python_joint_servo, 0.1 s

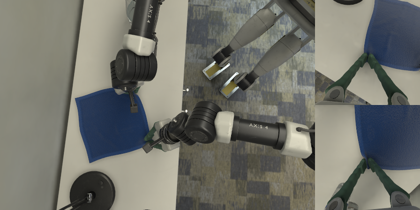R joints 141 10 -128 66 -67 30 73, 699 -205 15, -1 -3 -100, 95 -30 0, 4. L joints 136 -1 -119 66 -50 3 141, 776 -9 19, 44 -17 -88, -36 -93 0, 3. Torso joints 371. Camera 741 -12 859, -9 -10 -99, -76 65 1
right.servo_j([2.467, 0.179, -2.232, 1.156, -1.166, 0.524, 1.278])
right.gripper.move(0.004)
left.servo_j([2.374, -0.017, -2.070, 1.147, -0.872, 0.044, 2.464])
left.gripper.move(0.003)
torso.move(0.371)

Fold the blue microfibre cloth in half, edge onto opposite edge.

right.servo_j([2.466, 0.179, -2.233, 1.154, -1.165, 0.523, 1.276])
right.gripper.move(0.000)
left.servo_j([2.372, -0.019, -2.071, 1.143, -0.871, 0.045, 2.462])
left.gripper.move(0.005)
